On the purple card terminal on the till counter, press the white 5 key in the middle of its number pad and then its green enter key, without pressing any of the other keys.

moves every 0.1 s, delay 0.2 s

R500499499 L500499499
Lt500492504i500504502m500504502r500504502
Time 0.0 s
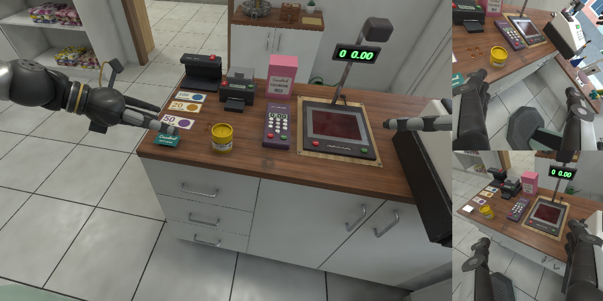C547 R588563333478560577596498529126t500425645i523574647m500574647r477574647e643529214 L462585352578558523552459425126t500576645i523426647m500426647r477426647e366518271

Lt500462511i500514506m500514506r500514506
Lt500429507i500537510m500537510r500537510
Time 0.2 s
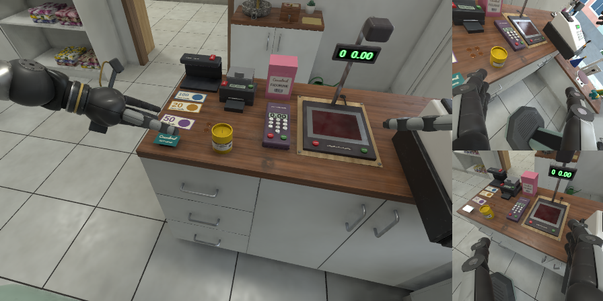C547 R588563333479560577596498529126t500425645i523574647m500574647r477574647e643529214 L462585352578558523552459425126t500576645i523426647m500426647r477426647e366518271

Lt500404490i500558507m500558507r500558507
Lt500412476i500546504m500546504r500546504
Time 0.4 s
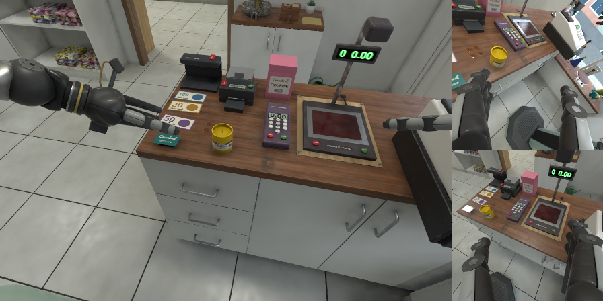C547 R588563333478560577596498529126t500425645i523574647m500574647r477574647e643528214 L462585352578558523552459425109t500560652i523433650m500433650r477433650e366518271

hold
Lt500474486
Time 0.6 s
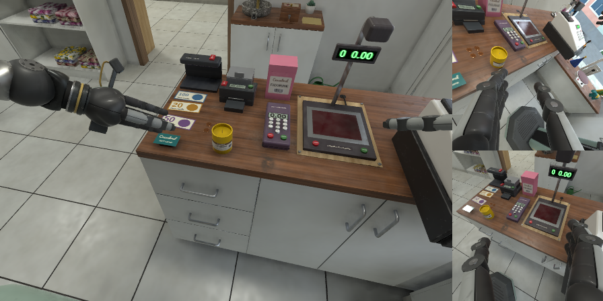C547 R588563333478560577596498529126t500425645i523574647m500574647r477574647e643528214 L462585352578558523552459425021t500506653i523467657m500467657r477467657e366518271

Lt500490494i500509498m500517498r500509498
Lt500497496i500511491m500525490r500511491
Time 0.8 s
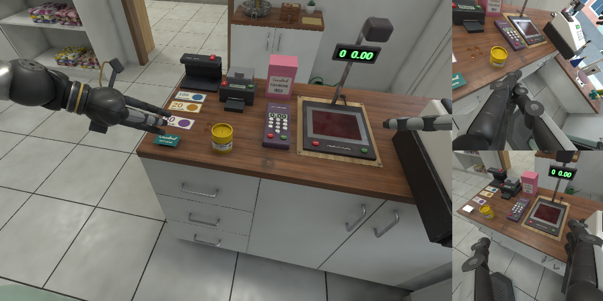C547 R588563333478560577596498529126t500425645i523574647m500574647r477574647e643528214 L462585352578558523552459425000t500480643i523483656m500470657r477483656e366518271

Lt500509500i500509474m500525473r500509474
Lt500517500i500503459m500520457r500503459
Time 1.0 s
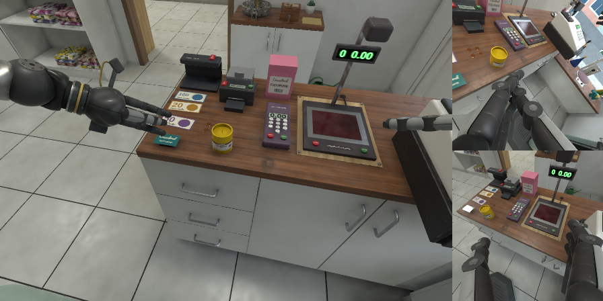C547 R588563333478560577596498529126t500425645i523574647m500574647r477574647e643528214 L462585352578558523552459425000t500480644i523487655m500470657r477487655e366518271

Lt500517500i500493463m500514460r500493463
Lt500516503m500514468
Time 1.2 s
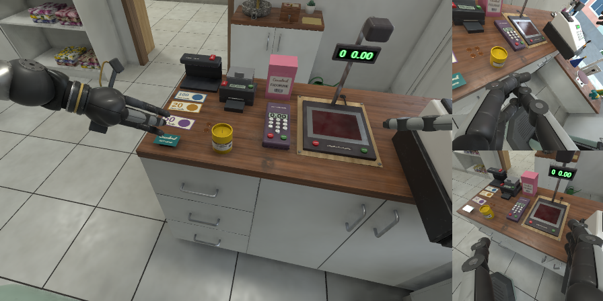C547 R588563333478560577596498529126t500425645i523574647m500574647r477574647e643528214 L462585352578558523552459425000t500483643i523498640m500474649r477498640e366518271

Lt500510500m500503485
Lt500506500i500496497m500498497r500496497
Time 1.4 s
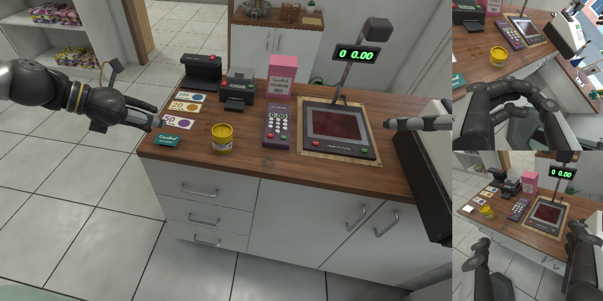C547 R588563333478560577596498529126t500425645i523574647m500574647r477574647e643528214 L462585352578558523552459425000t500494644i523494613m500487621r477494613e366518271

Lt500502499m500500496
Li500499499m500501496r500499499e496509500
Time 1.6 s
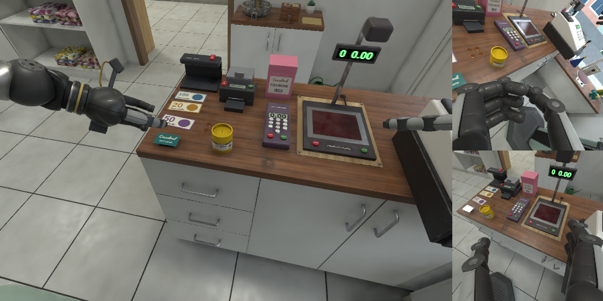C547 R588563333478560577596498529126t500425645i523574647m500574647r477574647e643528214 L462585352578558523552459425000t500498644i523490610m500487614r477490610e366518271

Lt500501501m500502496e492522500
Lt500500501e489531500
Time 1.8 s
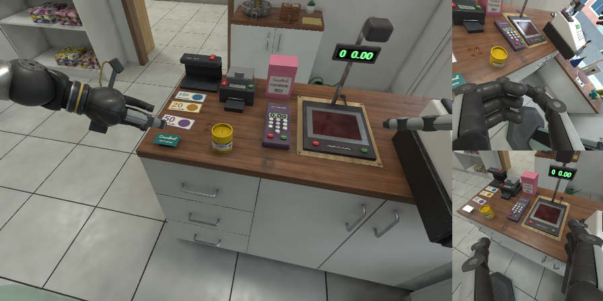C547 R588563333478560577596498529126t500425645i523574647m500574647r477574647e643528214 L462585352578558523552459425000t500501643i523489608m500486612r477489608e366518271

Le491533502
Le493532503
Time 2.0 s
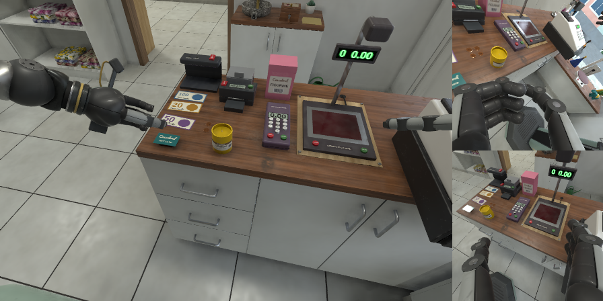C547 R588563333478560577596498529126t500425645i523574647m500574647r477574647e643528214 L462584352578558523552459425000t500501644i523489608m500487609r477489608e364522271

R500500498 L499500498t500499501m500501499e494530502
Le496529503
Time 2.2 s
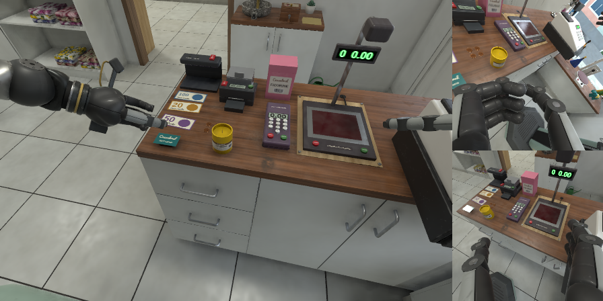C547 R589563333478560577596498529126t500425645i523574647m500574647r477574647e643528214 L462585352579557523552459425000t500501644i523489608m500488609r477489608e362530271

Le497524503
Le498520503
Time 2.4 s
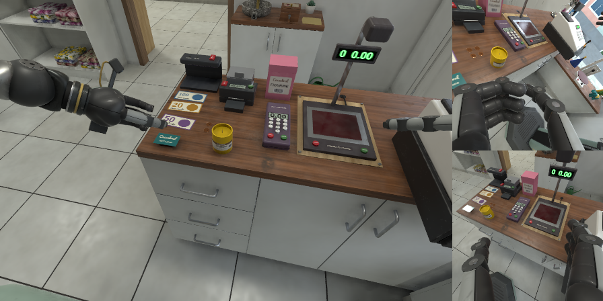C547 R588563333478560577596498529126t500425645i523574647m500574647r477574647e643529214 L462585352579557523552459425000t500501645i523489608m500488609r477489608e361536272

Le499516503
hold
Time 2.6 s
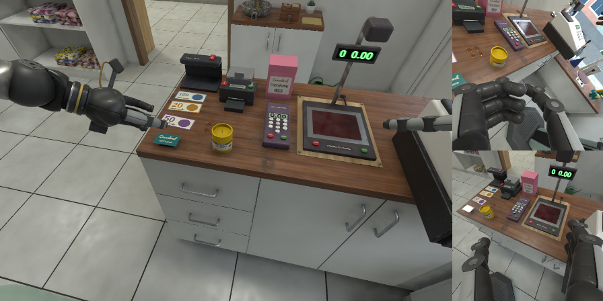C547 R588563333478560577596498529126t500425645i523574647m500574647r477574647e643529214 L462585352579557523552459425000t500500645i523489608m500489608r477489608e360542272

L500499498e500508503
Le500509503
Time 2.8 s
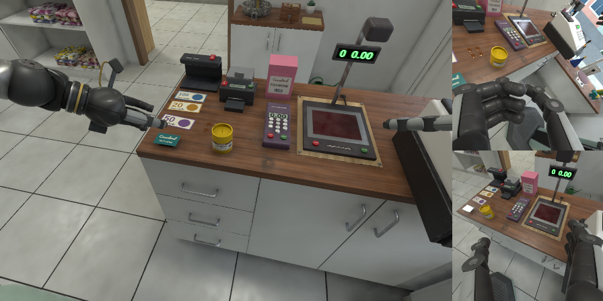C547 R588563333478560577596498529126t500425645i523574647m500574647r477574647e643529214 L462585352579557523552459425000t500500645i523489608m500489608r477489608e360545273

hold
hold
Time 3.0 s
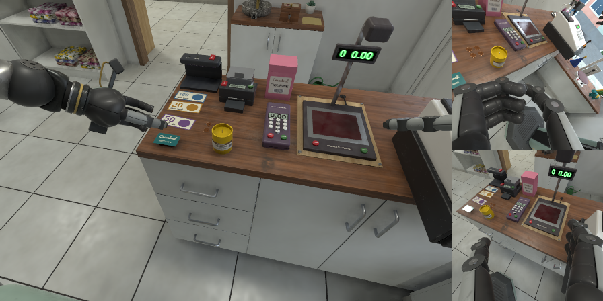C547 R588563333478560577596498529126t500425645i523574647m500574647r477574647e643529214 L462585352578558523552459425000t500500645i523489608m500489608r477489608e360546273

hold
hold
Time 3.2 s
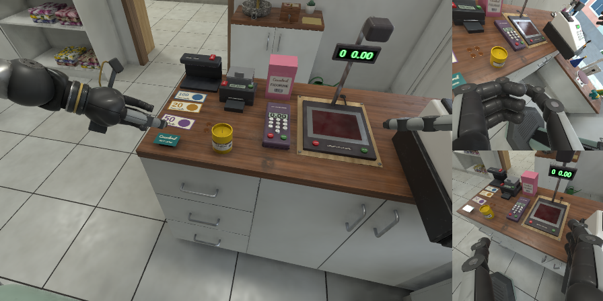C547 R588563333478560577596498529126t500425645i523574647m500574647r477574647e643529214 L462585352578558523552459425000t500500645i523489608m500489608r477489608e360547273

Le500505503
hold
hold
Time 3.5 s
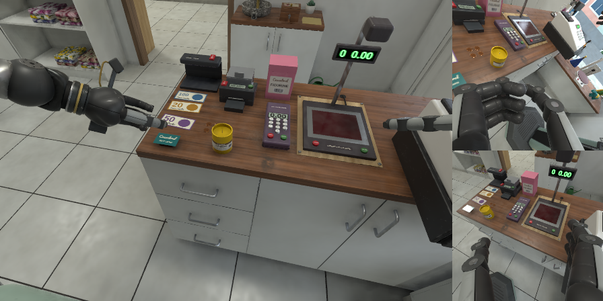C547 R588563333478560577596498529126t500425645i523574647m500574647r477574647e643529214 L462585352578558523552459425000t500500645i523489608m500489608r477489608e360547273

hold
hold
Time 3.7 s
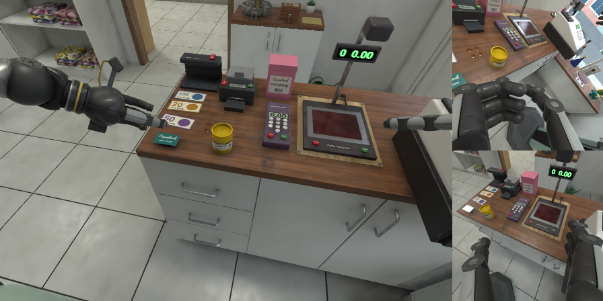C547 R588563333478560577596498529126t500425645i523574647m500574647r477574647e643528214 L462584352578558523552459425000t500500645i523489608m500489608r477489608e360547273

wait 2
Le500501502
Le501502502
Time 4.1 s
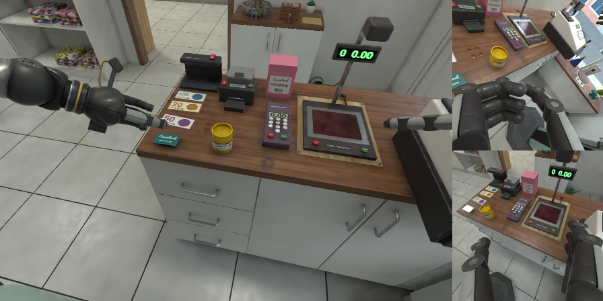C547 R588563333478560577596498529126t500425645i523574647m500574647r477574647e643528214 L462584352578558523552459425000t500500645i523489608m500489608r477489608e360547273

hold
Le501502502
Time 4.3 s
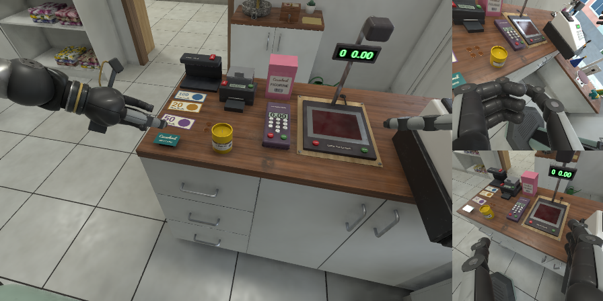C547 R588563333478560577596498529126t500425645i523574647m500574647r477574647e643529214 L462584352578558523552459425000t500500645i523489608m500489608r477489608e360547273

Le501501502
Le501501502
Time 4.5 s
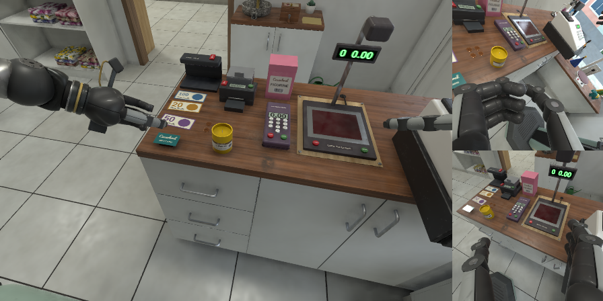C547 R588563333478560577596498529126t500425645i523574647m500574647r477574647e643529214 L462584352578558523552459425000t500500645i523489608m500489608r477489608e360548273

Le501501502
Le501502502
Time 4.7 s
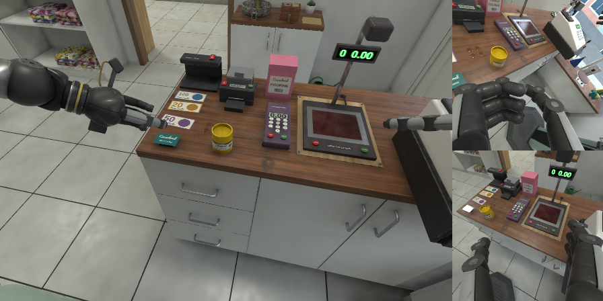C547 R588563333478560577596498529126t500425645i523574647m500574647r477574647e643529214 L462584352578558523552459425000t500500645i523489608m500489608r477489608e360548273

Le501502502
Le501501502
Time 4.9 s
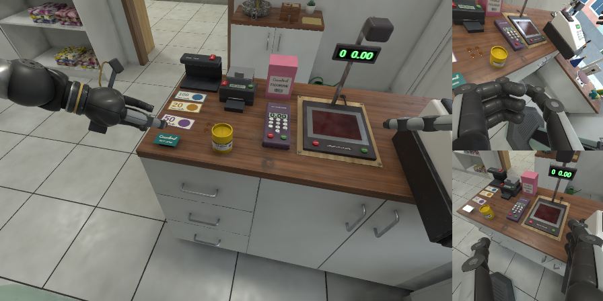C547 R588563333478560577596498529126t500425645i523574647m500574647r477574647e643529214 L462585352578558523552459425000t500500645i523489608m500489608r477489608e360548273

Le501501502
L501499499e500502502
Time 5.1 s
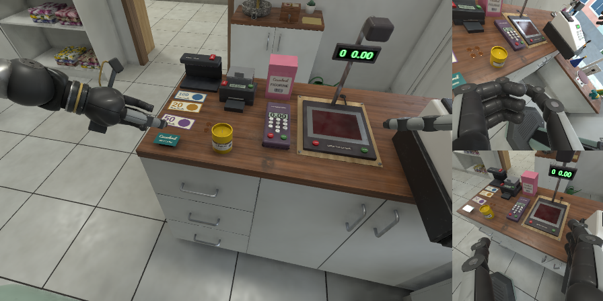C547 R588563333478560577596498529126t500425645i523574647m500574647r477574647e643529214 L462584352578558523552459425000t500500645i523489608m500489608r477489608e360548273

L507500504e503506510
Re500498500 L516501510e507496520
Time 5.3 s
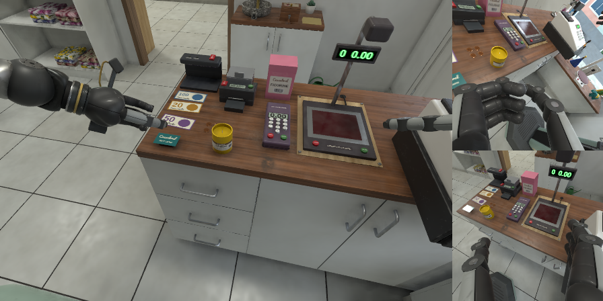C547 R588563333478560577596498529126t500425645i523574647m500574647r477574647e643529214 L462585352578558523552459425000t500500645i523489608m500489608r477489608e360548273

L526504517500499502500e511484530
L538505525500498503500e519475544
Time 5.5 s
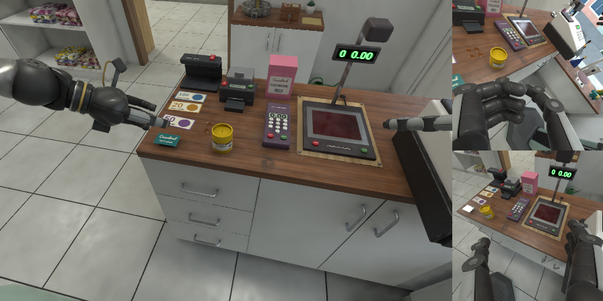C547 R588563333479560577596497529126t500425645i523574647m500574647r477574647e643529214 L464585353579557523552459425000t500500645i523489608m500489608r477489608e361549275

L551507534501497505500
L560510543501496508500
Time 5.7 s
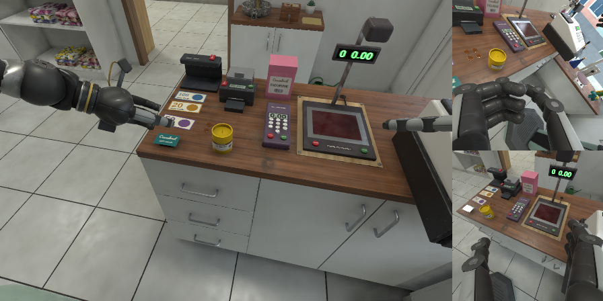C547 R588563333478560577596498529126t500425645i523574647m500574647r477574647e643529214 L467585354579557522551458425000t500500645i523489608m500489608r477489608e361550277

L564514548501494511500
L559515546502494512500
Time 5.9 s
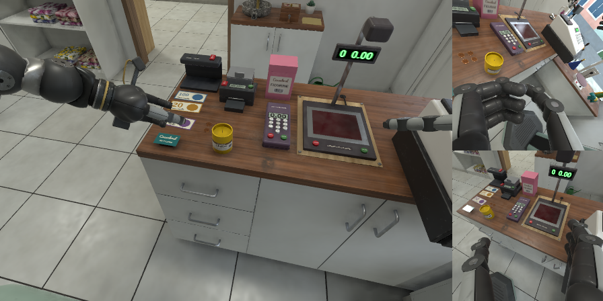C547 R589563333479560577596497529126t500425645i523574647m500574647r477574647e643529214 L475586358579557522551458425000t500500645i523489608m500489608r477489608e364549284

L549513533502495508500
L541514524501495506500
